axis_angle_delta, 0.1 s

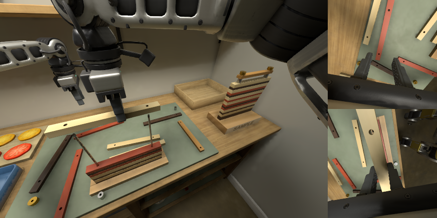R 344 114 319, 0 0 -100, -92 -39 0, 23. L 549 381 230, 0 0 -100, -87 -49 0, 43. Base. Head 0 38. Camera 127 0 502, 79 0 -61, 0 -100 0

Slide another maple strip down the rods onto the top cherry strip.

right position: 0.0 -0.1 -0.6; gripper: 0.0
left position: 0.0 0.0 0.0
base: 0.0 0.0 0.0
